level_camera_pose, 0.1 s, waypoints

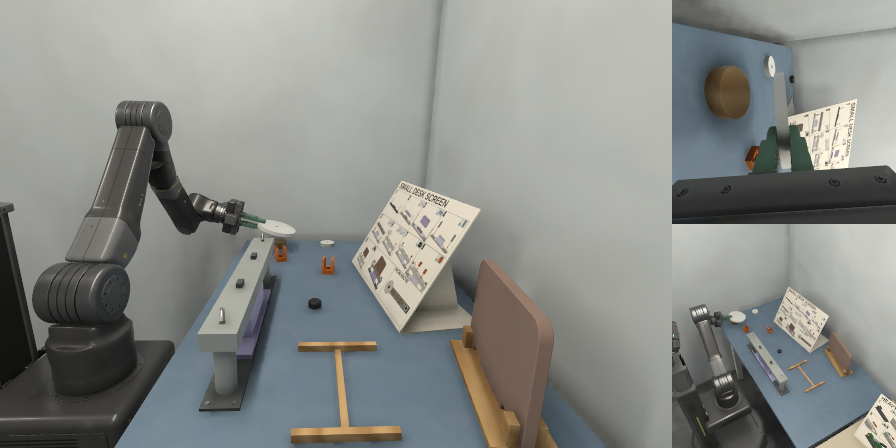R -247 310 1157, 97 25 3, 25 -97 1, 11. Base. Camera 405, 1 25 97, 100 -3 0
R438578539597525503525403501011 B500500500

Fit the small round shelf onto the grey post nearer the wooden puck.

R439564520598521498521402500000
